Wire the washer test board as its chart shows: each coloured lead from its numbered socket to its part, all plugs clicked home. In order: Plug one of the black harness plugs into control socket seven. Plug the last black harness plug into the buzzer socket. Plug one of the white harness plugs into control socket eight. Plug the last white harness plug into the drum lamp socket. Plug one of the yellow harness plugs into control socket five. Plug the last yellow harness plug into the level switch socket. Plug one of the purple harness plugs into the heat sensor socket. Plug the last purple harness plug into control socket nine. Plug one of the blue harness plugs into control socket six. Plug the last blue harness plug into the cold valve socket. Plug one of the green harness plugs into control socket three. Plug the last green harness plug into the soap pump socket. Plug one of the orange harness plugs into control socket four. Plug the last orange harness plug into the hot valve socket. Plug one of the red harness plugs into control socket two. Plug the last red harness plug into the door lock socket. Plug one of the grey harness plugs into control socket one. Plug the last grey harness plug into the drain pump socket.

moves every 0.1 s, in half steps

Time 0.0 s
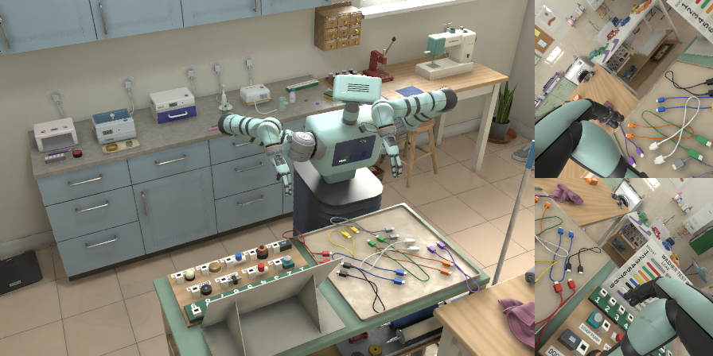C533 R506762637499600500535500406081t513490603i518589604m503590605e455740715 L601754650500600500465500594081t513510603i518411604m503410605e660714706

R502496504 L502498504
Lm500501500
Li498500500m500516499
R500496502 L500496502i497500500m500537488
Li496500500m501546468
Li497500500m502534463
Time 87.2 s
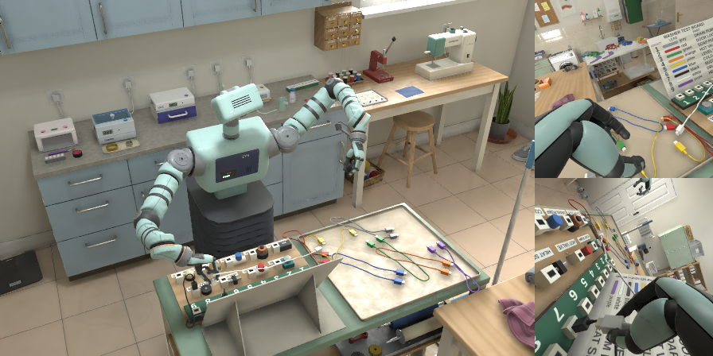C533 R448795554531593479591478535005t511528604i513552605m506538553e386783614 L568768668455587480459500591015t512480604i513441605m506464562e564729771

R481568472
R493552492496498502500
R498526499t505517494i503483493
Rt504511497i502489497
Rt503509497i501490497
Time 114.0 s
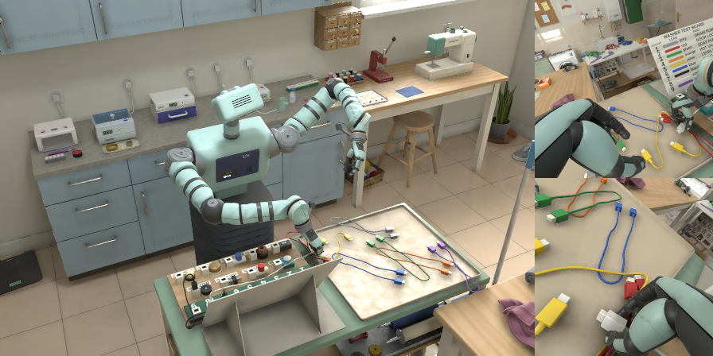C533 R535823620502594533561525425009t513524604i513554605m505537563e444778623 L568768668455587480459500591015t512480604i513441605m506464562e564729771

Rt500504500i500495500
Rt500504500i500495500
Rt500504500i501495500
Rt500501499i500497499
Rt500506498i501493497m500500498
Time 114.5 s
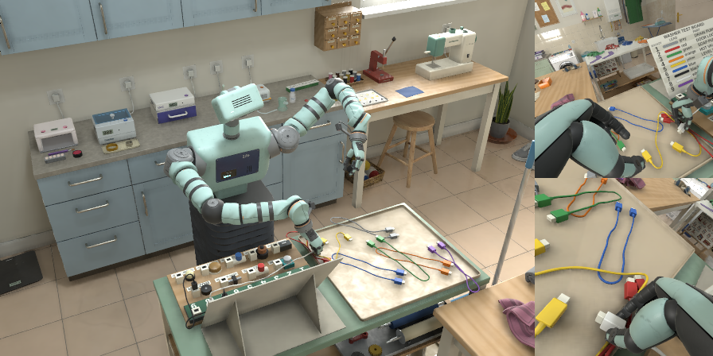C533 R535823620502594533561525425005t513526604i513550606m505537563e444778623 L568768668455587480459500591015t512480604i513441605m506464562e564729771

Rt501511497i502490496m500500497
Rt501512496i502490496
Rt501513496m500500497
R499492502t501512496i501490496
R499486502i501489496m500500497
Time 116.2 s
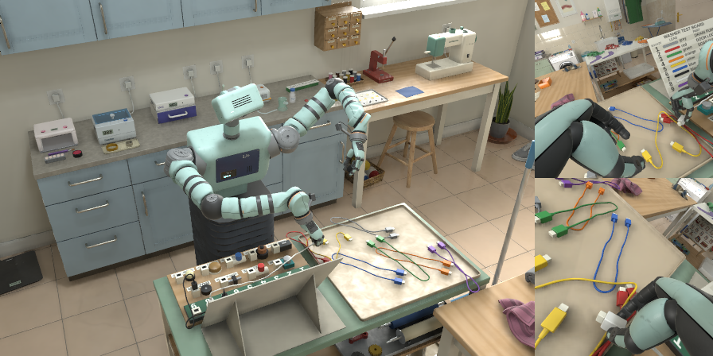C533 R535814620502594533561525424003t513528604i513549605m505537553e444773622 L568768668455587480459500591015t512480604i513441605m506464562e564729771

R493428499500498500500t503519493
R487404497499496502500i503482492
R478388496496492502500
R469382494495488504500
R465380490495486504500
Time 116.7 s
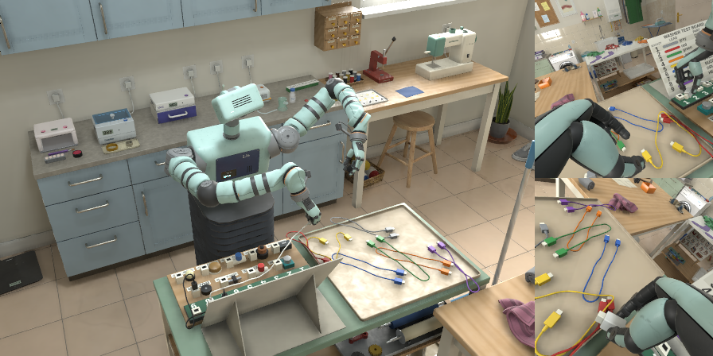C533 R530785618498595530565524428003t513528604i515549605m505538553e442758621 L568768668455587480459500591015t512480604i513441605m506464562e564729771

R460380489492484504500
R453384486491482505500
R445388483491480505500
R436394481488476506500
R422406477485472506500
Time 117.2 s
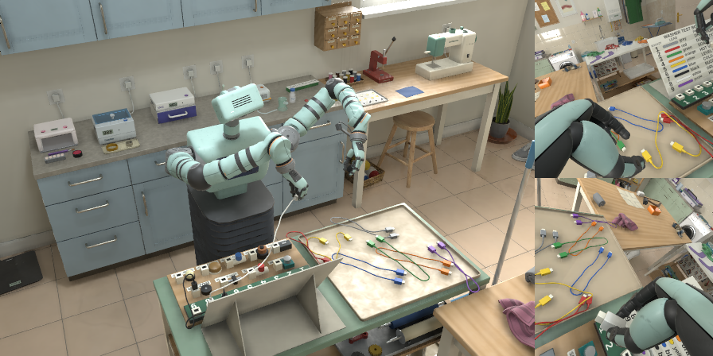C533 R515755613489598518578520440003t513528604i515549605m505538553e435741622 L568768668455587480459500591015t512480604i513441605m506464562e564729771

R410420473484470505500
R399436467484466505500
R390452465482464504500
R386466464480464502500
R383478462480464502500
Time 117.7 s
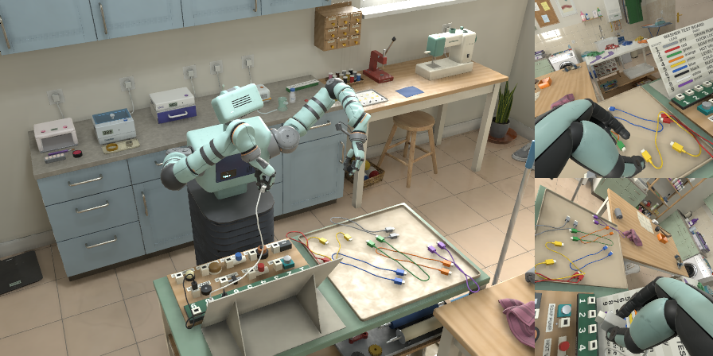C533 R486741602485599496593513466003t513528604i515549605m505538553e414737617 L568768668455587480459500591015t512480604i513441605m506464562e564729771

R381490461482464501500
R381502461483464499500t504520492
R381512461483462499500e409554493
R383524462482462496500e414564496
R386538464482464496500e409570505
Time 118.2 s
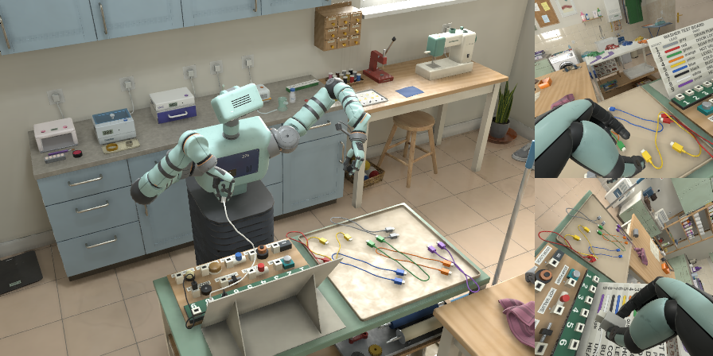C533 R455745591494596474600506499003t514528604i515549605m505538553e388750615 L568768668455587480459500591015t512480604i513441605m506464562e564729771

R391554464485468496500e413574514
R399568467487468495500e426586516
R413582472488472496500
R426598475490476497500
R438606479492480497500e459600529
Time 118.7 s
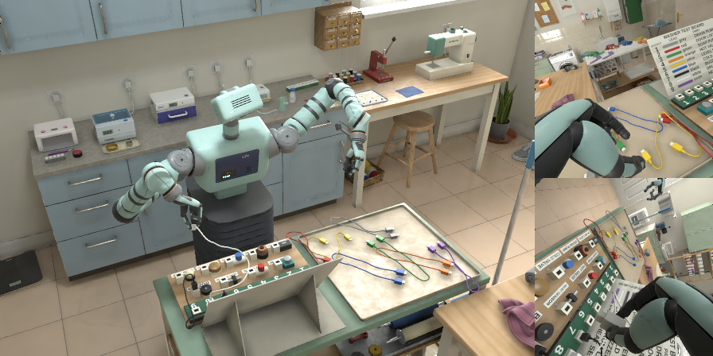C533 R431766582508592462597502525003t514528604i515549605m505538553e367773620 L568768668455587479459500591015t512480604i513441605m506464562e564729771

R447612484494482498500e475606532
R454616484494484498500
R457618487495486496500
R463616489497488498500e502594540
R471610492497490500500e512586537
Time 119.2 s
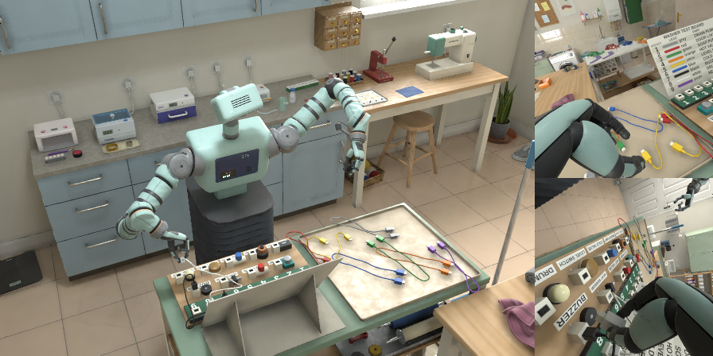C533 R420798578518589459592500539003t514528604i515549605m505538553e363801631 L567768668455587480459500591015t512480604i513441605m506464562e564729771

R479594494497494500500
R488572499
R494546501500498500500
hold
hold
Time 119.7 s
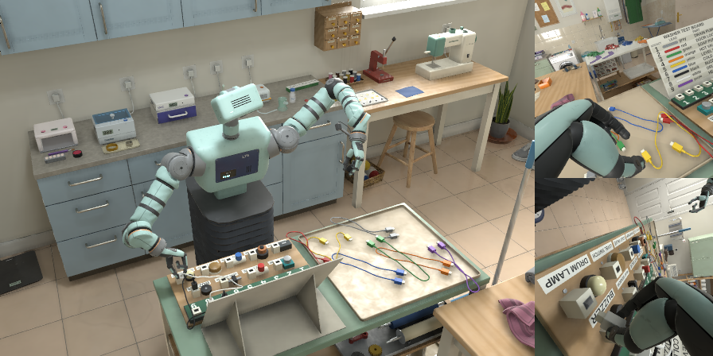C533 R418812577520589459591499541003t514528604i515549605m505538553e365813637 L568768668455587480459500591015t512480604i513441605m506464562e564729771

hold
R499498502
hold
R499500502t504518493i502484493
R500510500499502502500t503516494i501486494
R498520499t503514495i500487495
R498518503t502513496i500488496
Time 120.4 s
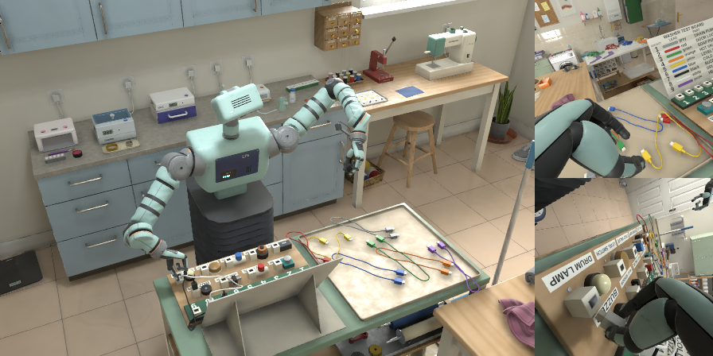C533 R418814577518589458591500540003t515528604i514549605m505538553e366814638 L568768668455587480459500591015t512480604i513441605m506464562e564729771

R497508508t502512496i502490497
R495496513
R492490517t501511496
R493488515t500510497e495498503
R495488513e497498500
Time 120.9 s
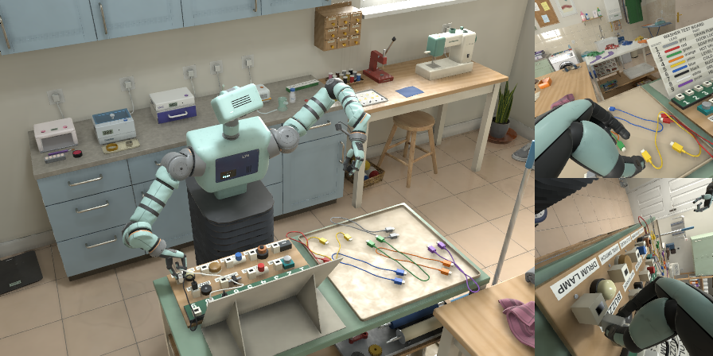C533 R416814579518589458592500540003t516529604i514550606m505538553e364815640 L568768668455587480459500591015t512480604i513441605m506464562e564729771

R495488513e494496501
R496490512e494496501
R494490511t499510497i502488496e493496502
R493492512e493496502
Re497498500
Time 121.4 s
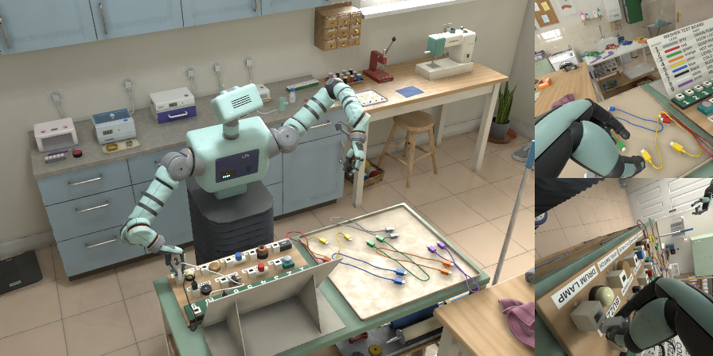C533 R415813582518589458592500540003t513528604i514550606m505538553e362815641 L568768668455587480459500591015t512480604i513441605m506464562e564729771

R499494504
R500488500
R501482498
R500480500
R499484502
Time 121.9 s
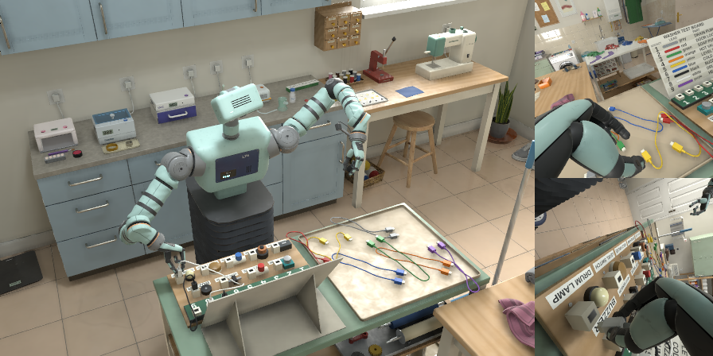C533 R415810582518589458592500540003t512528604i515550606m505538553e361812640 L568768668455587480459500591015t512480604i513441605m506464562e564729771

hold
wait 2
R499496502
hold
R502496501
hold
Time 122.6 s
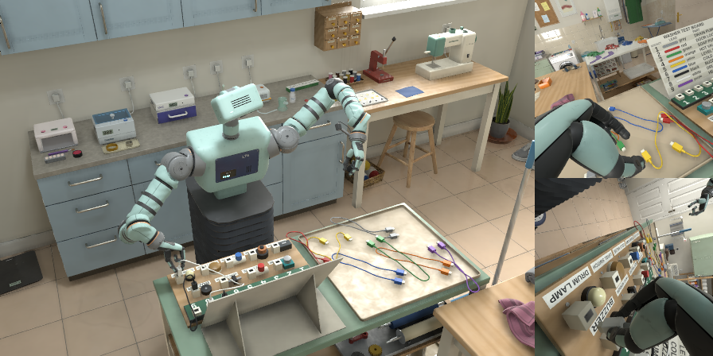C533 R416809582518589458592500540003t512528604i515550606m505538553e361812639 L568768668455587480459500591015t512480604i513441605m506464562e564729771

R500496503
hold
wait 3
R499470502t501513496i501486495
R499440502502502501500t502519493i502480491e493458477
R500412503503506500500e488440470
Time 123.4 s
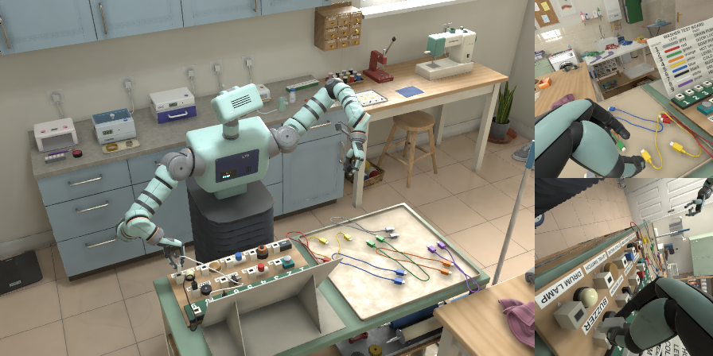C533 R415803582517589458592501540003t512528604i515549606m505538553e360807637 L568768668455587480459500591015t512480604i513441605m506464562e564729771

R500394503504514498500t503520493i503479491e483426469
R500396503505528497500i501480491e483426476
R499406504508542493500e483434486
R499430504509546492500e481454498
R499454504509548492500e485472503
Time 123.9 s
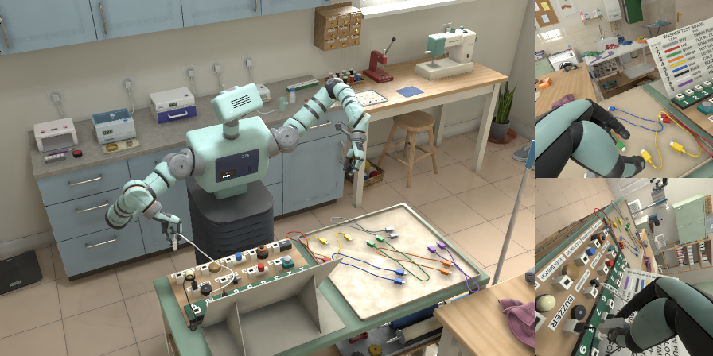C533 R415779582510591460599496515003t511528604i513549605m505538553e354789632 L568768668455587480459500591015t512480604i513441605m506464562e564729771

R498472503507548491500
R498482503506548489500
R498486506506550489500
R498490506505550487500e486492512
R498494506503548487500e489496511
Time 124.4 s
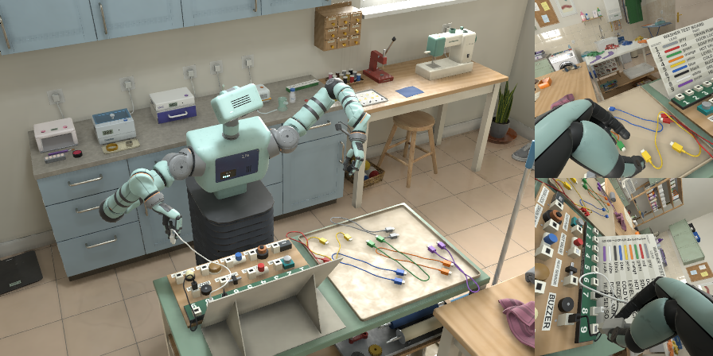C533 R415774583500593464594488468003t511528604i513549605m505538553e349784635 L568768668455587480459500591015t512480604i513441605m506464562e564729771

R498500506503548487500
R498506506503550487500
R498512506500550487500e489490511
R496522505499550489500e490496510
R496536505497550488500e491500511
